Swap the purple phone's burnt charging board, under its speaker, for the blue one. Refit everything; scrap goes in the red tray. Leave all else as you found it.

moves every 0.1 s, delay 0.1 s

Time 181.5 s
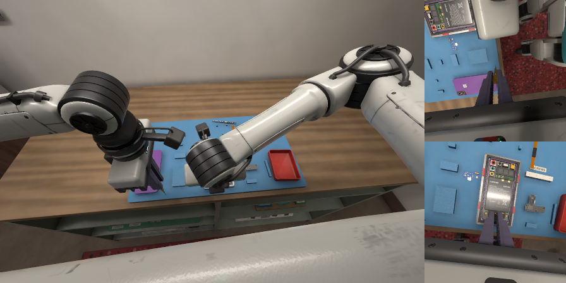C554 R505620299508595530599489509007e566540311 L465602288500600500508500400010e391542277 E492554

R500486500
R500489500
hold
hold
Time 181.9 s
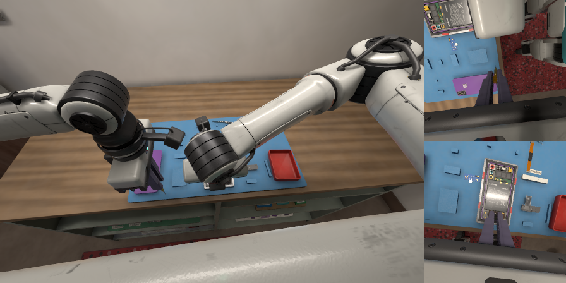C554 R505615299507595530599489509007e566537311 L465602288500600500508500400010e391542277 E492554

R507498503 L500497499
R517494505 L499488500
R531492508499500501500 L494473506
R544493511498500502500 L487465512
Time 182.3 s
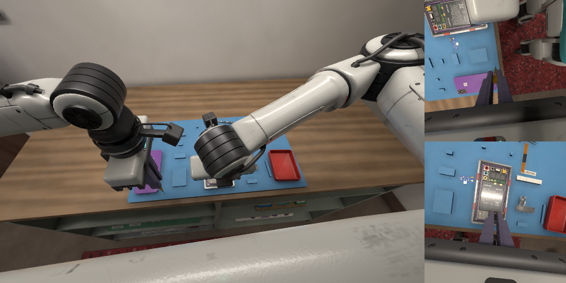C555 R510613300507595530599490509007e571536310 L465598288500600500508500400010e391541277 E492554

R551496512497501502500 L474472521
R554499512496501502500 L462484530
R555500513496500503500 L457490533
R555499513497500503500 L457491533
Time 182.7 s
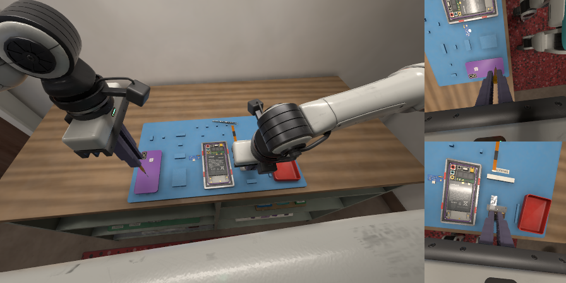C555 R533611305503597525599494509007e600533301 L452587298501600499509499400010e385536271 E492554

R554500512497501502500 L459491532
R549500511497501502500 L462493530
R537500509497500501500 L471495522
R524500506498500500500 L482496514
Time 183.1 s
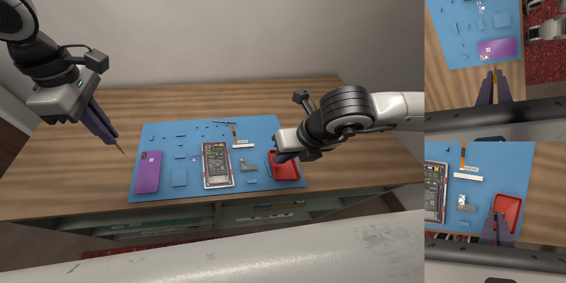C555 R555611311499598521600499508007e625533277 L435584311501600499509499400010e379535265 E492554

R511500503 L492498507
L498500502
R501500500
hold
hold
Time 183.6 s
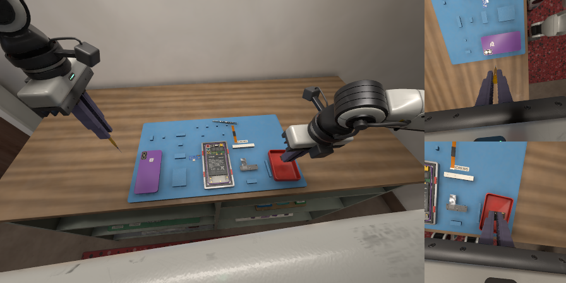C555 R559611312499598519600499508007e629533271 L432583314500600500509500400010e379534264 E492554

hold
R499506501500500501500
R500513502
R501519502
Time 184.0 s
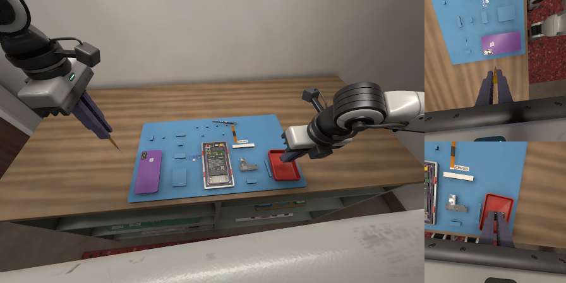C555 R559613312498598519600500508007e629534271 L432583314500600500509500400010e379534264 E492554

R500521501501499501500
R500519500
R500515500500500500500
R500508500
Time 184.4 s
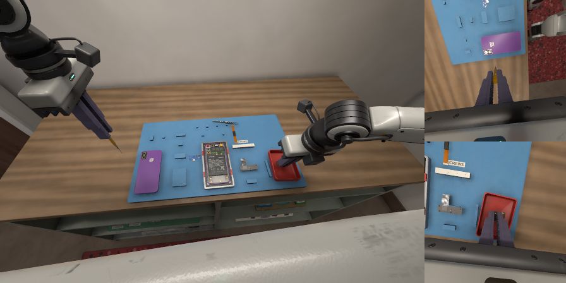C554 R559622312498598520600501509007e628537272 L432583314500600500509500400010e379534264 E492554

hold
hold
L500500500
hold
hold
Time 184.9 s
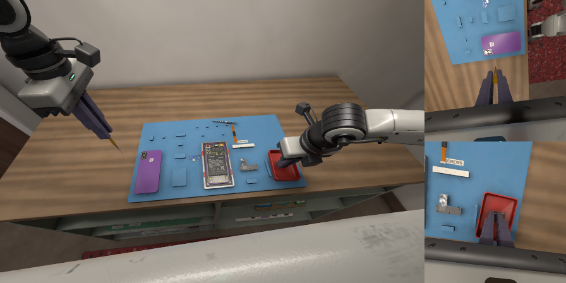C555 R559622312498598520600500509007e628537272 L432583314500600500509500400010e379534264 E492554

hold
hold
hold
R500499500500500500511
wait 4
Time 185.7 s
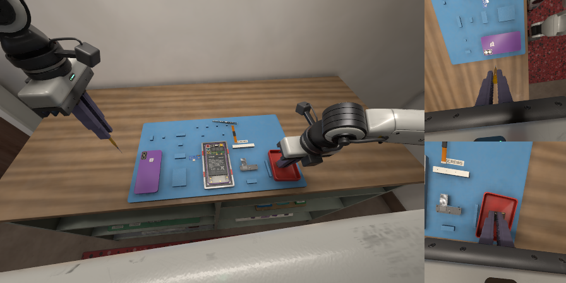C555 R559622312498598520600500509018e628537272 L432583314500600500509500400010e379534264 E492554

hold
hold
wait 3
R500496500
R500488500
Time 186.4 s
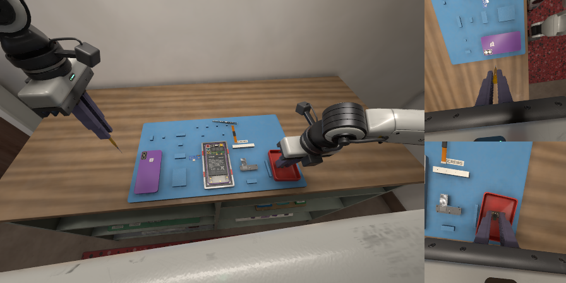C555 R559622312498598520600500509018e628537272 L432583314500600500509500400010e379534264 E492554

R491481502e496491508
R475480504498500500500
R460485506496500499500
R449493508496500499500
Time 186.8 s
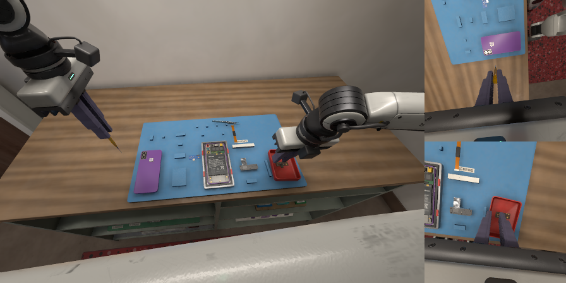C554 R552614313498598518600501509018e625533276 L432583314500600500509500400010e379534264 E492554

R444499508496500500500
R443501508496500500500
R443500508496500500500e447500536
R443500508495500500500e445499530
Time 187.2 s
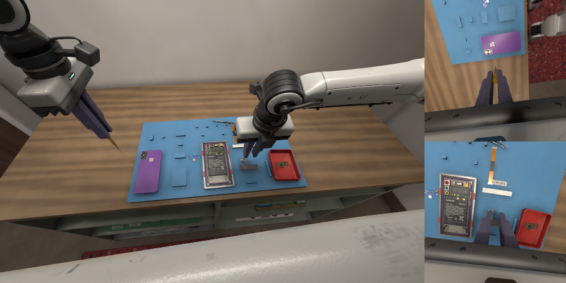C555 R528613317499599511600500509018e605533297 L432583314500600500509500400010e379534264 E492554

R442500508496500501500e445501524
R442501508496500501500
R444501508496500500500
R446500508496499500500
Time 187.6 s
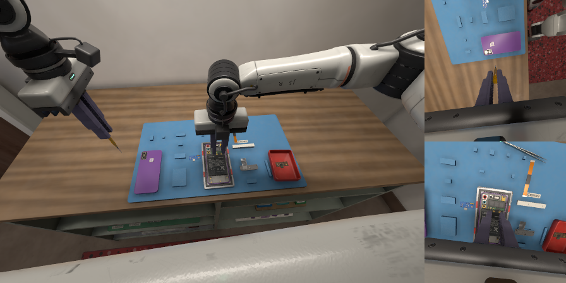C554 R503614321500600504600500508018e580534309 L432583314500600500509500400010e379534264 E492554

R456500506497499501500
R469500504499500501500
R483500503500500501500
hold
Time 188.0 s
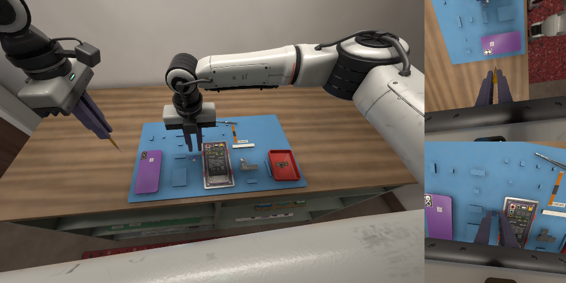C555 R485614323500600500600500509018e560536311 L432583314500600500509500400010e379534264 E492554

R499501501
hold
hold
hold
R501506493
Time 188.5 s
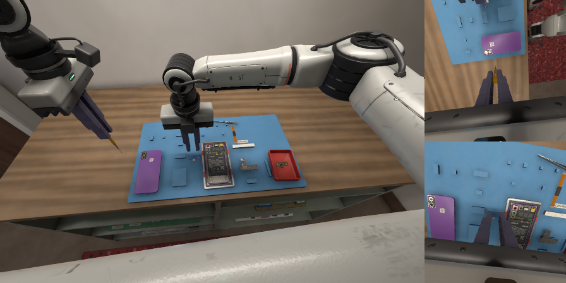C555 R485614323499600500600501509018e559536311 L432583314500600500509500400010e379534264 E492554

R501513485
R501518482
R501520482500500499500
R501517488
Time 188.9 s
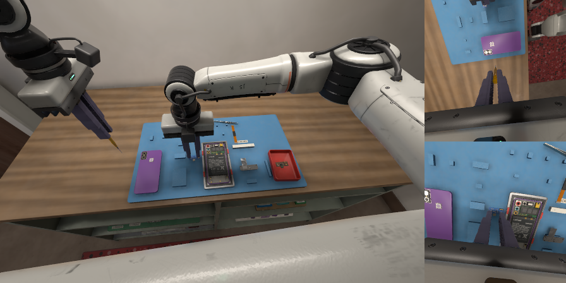C555 R485619318499600500600501509018e559539311 L432583314500600500509500400010e379534264 E492554

R500513495
R500507500
hold
R500501500
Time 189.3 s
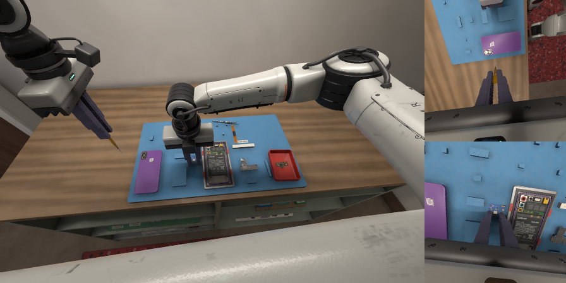C555 R485624315500600500600500509018e558541311 L432583314500600500509500400010e379534264 E492554

hold
hold
R500501500500500500489
hold
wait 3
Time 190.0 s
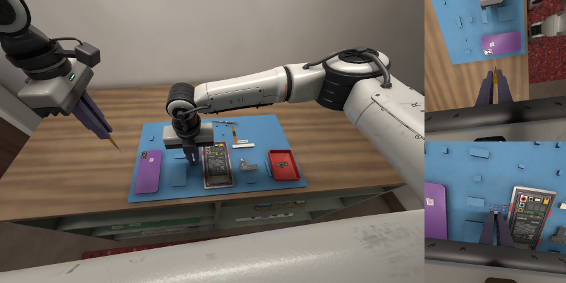C554 R485624315500600500600500509007e558541311 L432583314500600500509500400010e379534264 E492554

R500501500500500500497
hold
hold
hold
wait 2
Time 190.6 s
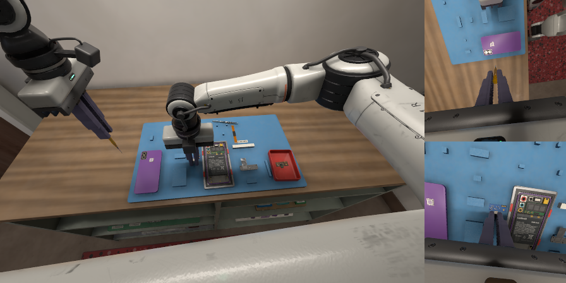C554 R485624315500600500600500509007e558541311 L432583314500600500509500400010e379534264 E492554

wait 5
R500496500
R500488500
R505478495
R515472485
R527478474
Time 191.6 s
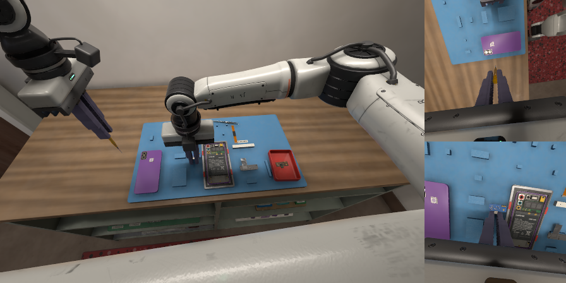C555 R486619314500600500600500509007e560539311 L432583314500600500509500400010e379534264 E492554

R536490465
R537500463
R533505467
R523510478
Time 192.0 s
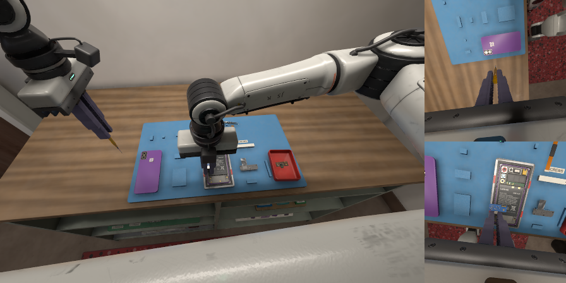C555 R500614300500600501600500509007e574535310 L432583314500600500509500400010e379534264 E492554

R510516490e506505498
R502515497
hold
hold
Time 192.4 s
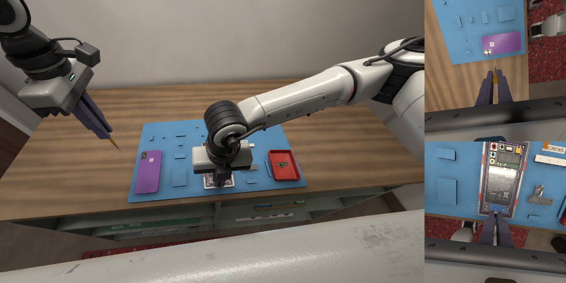C555 R506619294500600500600500509007e578537309 L432583314500600500509500400010e379534264 E492554

hold
R500501499
R499501499
R499502499499500500500
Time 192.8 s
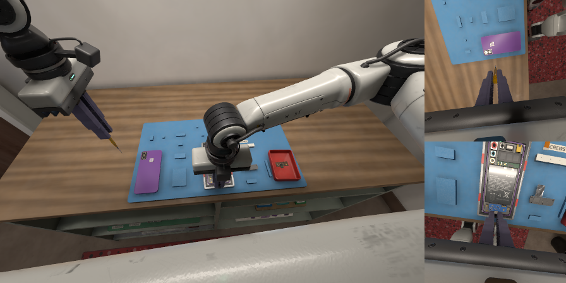C555 R506620294500600500600500509007e578537309 L432583314500600500509500400010e379534264 E492554

R500503500
hold
R500502500
hold
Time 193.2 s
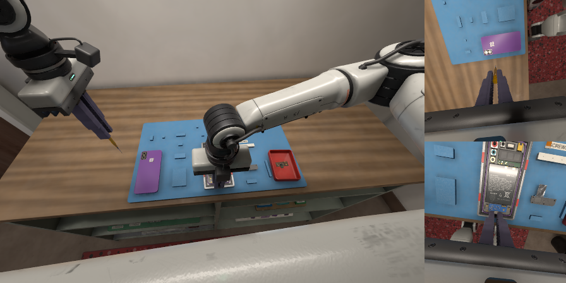C555 R505621294500600499600500509007e578538309 L432583314500600500509500400010e379534264 E492554

hold
hold
R500501500500500500508
hold
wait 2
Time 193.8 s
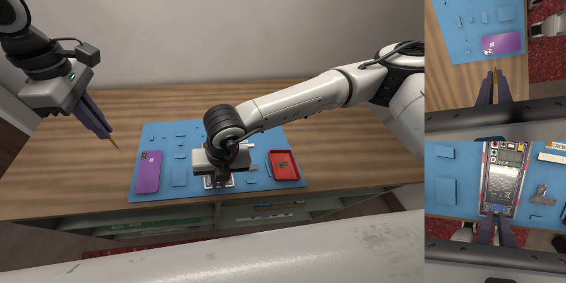C554 R505621294500600500600500509015e578538309 L432583314500600500509500400010e379534264 E492554

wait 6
R501500500499500500500
R501497501497500500500
R501496503493500499500
R501498505489500498500
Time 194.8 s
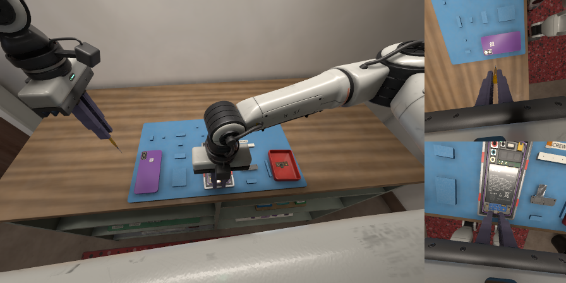C554 R506620295501600494600500509015e578538309 L432583314500600500509500400010e379535264 E492554

R501500505488500499500
R501501504489500500500
R501503503493500500500
R500505502497500499500
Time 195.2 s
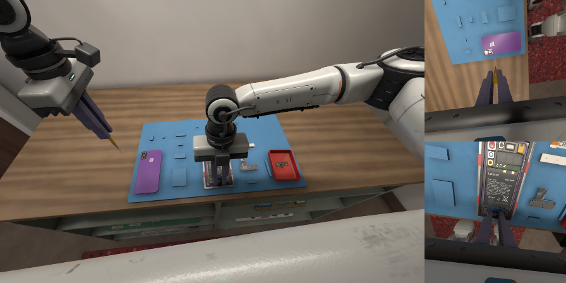C555 R506620296501598480600500509015e579540309 L432583314500600500509500400010e379534264 E492554

R500508501
R500511500500500500500
R500512500
R500512501
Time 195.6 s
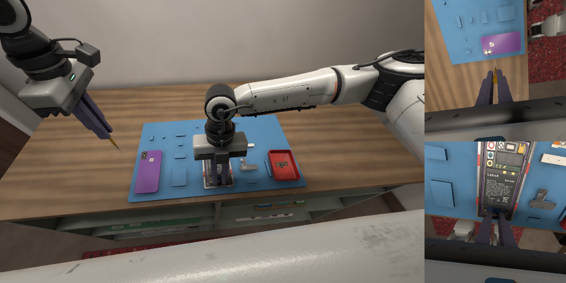C554 R506621297502598478600500509015e578541309 L432583314500600500509500400010e379535264 E492554

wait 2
R500503501500500500507
R501493503
R505483517502500500500
R510477532505500501500
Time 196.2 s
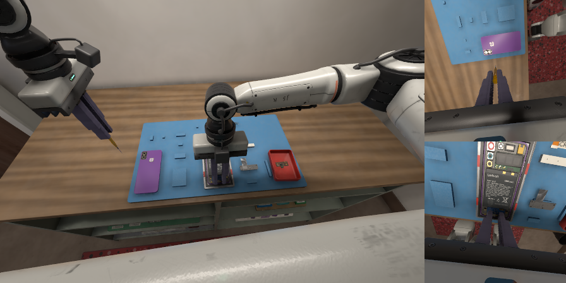C555 R506619297502597478600500509022e579540308 L432583314500600500509500400010e379534264 E492554

R514485547506500501500
R517497556507500501500
R518502560507500500500
R518502559508500500500e504494499
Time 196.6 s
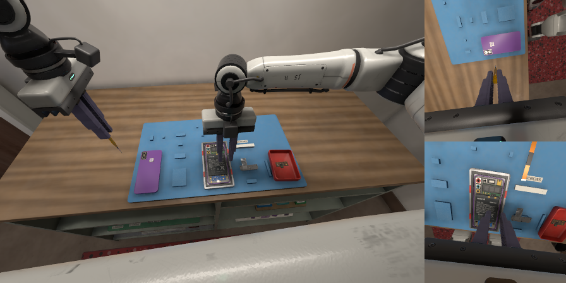C554 R512613316501599486600500509022e584536308 L432583314500600500509500400010e379534264 E492554

R517501557508500500500
R516501554508500501500
R512501541506499501500
R508501526504500500500
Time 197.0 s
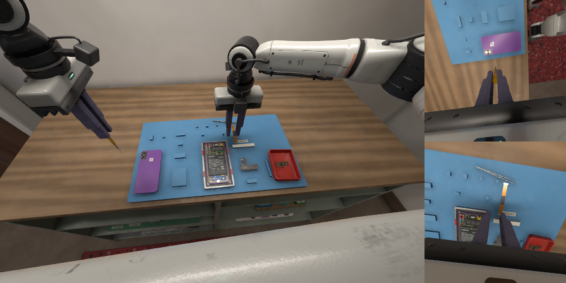C555 R520613341500600496600500509022e585535307 L432582314500600500509500400010e379534264 E492554

R503500513
hold
hold
hold
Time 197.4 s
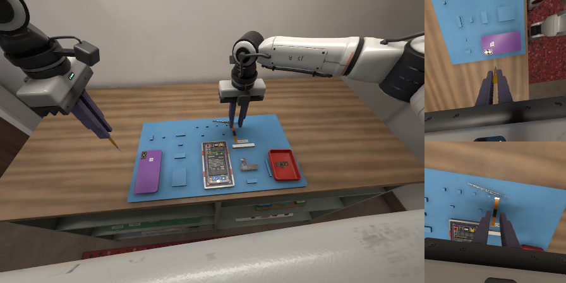C555 R522614348500600499600500509022e584535307 L432582314500600500509500400010e379534264 E492554

hold
R500506498
R500513497
R501518496501499500500
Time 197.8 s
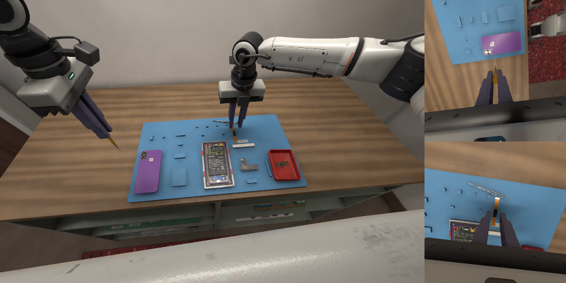C555 R522614348500600500600500509022e584535307 L432583314500600500509500400010e379534264 E492554

R501519496
R500516497
R500511499
R500506500
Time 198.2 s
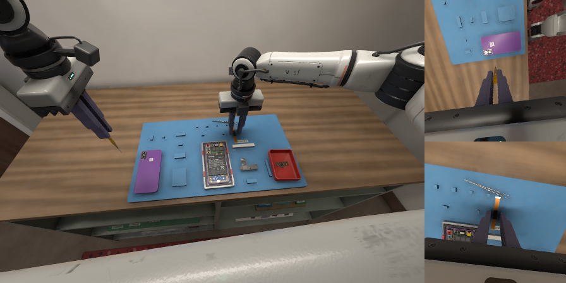C555 R522622346500600500600500509022e585539307 L432582314500600500509500400010e379534264 E492554

hold
hold
R500500500500500500478
hold
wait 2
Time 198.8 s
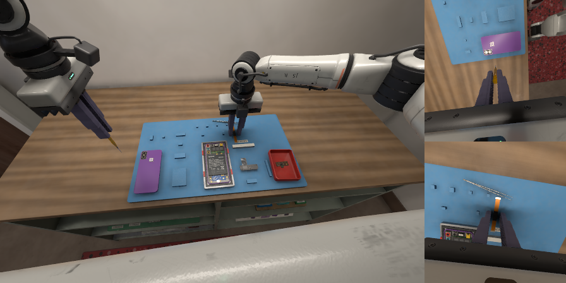C555 R522624346500600500600500509022e584540307 L432583314500600500509500400010e379534264 E492554

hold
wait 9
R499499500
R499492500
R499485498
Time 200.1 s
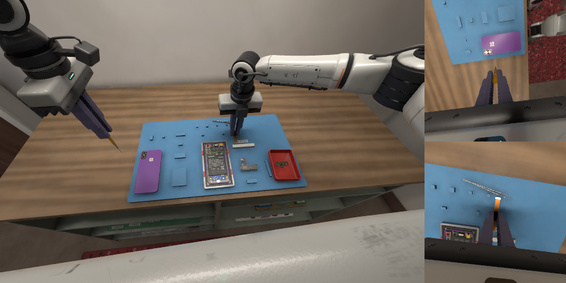C555 R522623346500600500600500509009e584540307 L432583314500600500509500400010e379534264 E492554

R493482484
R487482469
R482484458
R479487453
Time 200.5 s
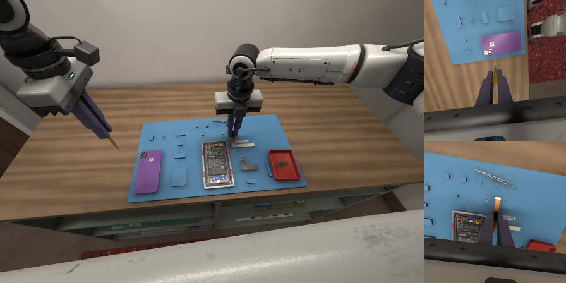C555 R518615337500600501600500509009e586536307 L432583314500600500509500400010e379534264 E492554

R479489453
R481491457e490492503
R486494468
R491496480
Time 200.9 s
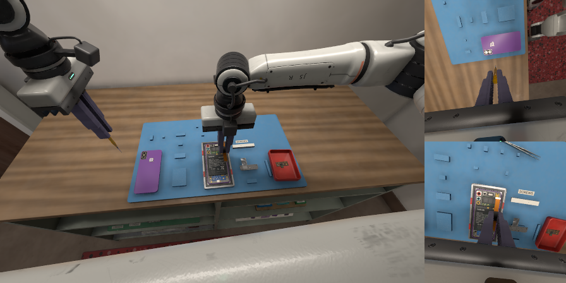C555 R509611318500600501600500509010e584533308 L432583314500600500509500400010e379534264 E492554

R496498491
hold
R500500500
hold
hold
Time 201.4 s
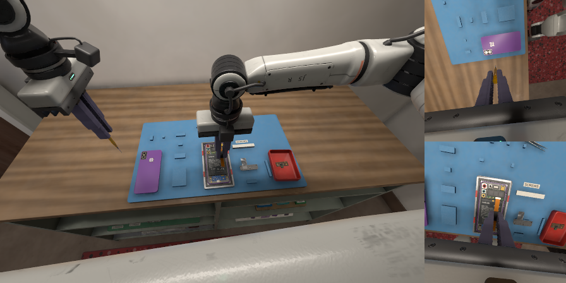C555 R508610314500600500600500509009e582532308 L432583314500600500509500400010e379534264 E492554

R500508498
R500515496
R500518495
R500517496
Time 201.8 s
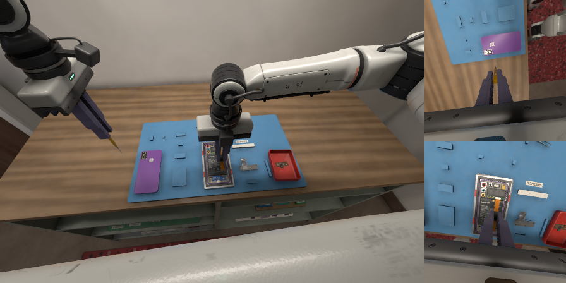C555 R508614313500600500600500509009e582534308 L432583314500600500509500400010e379534264 E492554

R500515497
R500511499500501500500
R501506500
R500501501500500500500
